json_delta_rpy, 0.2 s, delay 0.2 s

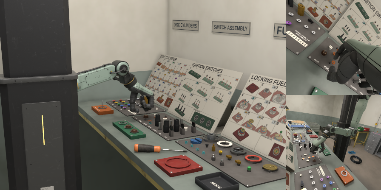R 200 -488 868, 0 0 -100, 17 -99 -1, 15, tips 22 32 129, 23 81 130, 8 52 90, -13 49 79. Base. Camera -1456 63 1347, 92 -31 -22, -32 -95 -1

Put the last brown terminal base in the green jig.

{"arm": {"position": {"x": 17.2, "y": -14.4, "z": -3.4}, "rotation": {"roll": 0.0, "pitch": 0.0, "yaw": 5.5}}}
